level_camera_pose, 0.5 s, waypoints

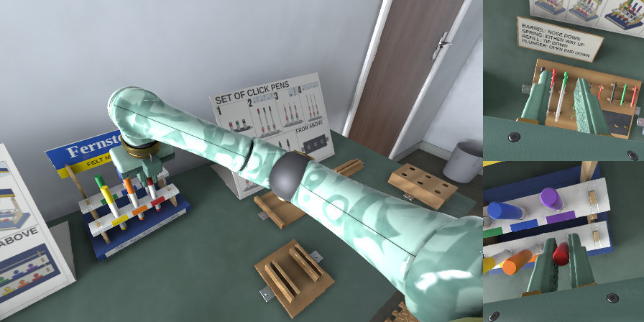R -218 350 398, -23 94 26, 76 0 65, 13. L -529 240 -90, -23 91 35, 83 0 55, 26. Base. Head -33 37. Camera 482, 0 60 80, 100 0 0
R445587349477594526576500565013 L368560228477591535583500555026 B500500500 E500500

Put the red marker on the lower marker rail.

R445587349477594527576500565030 E501500
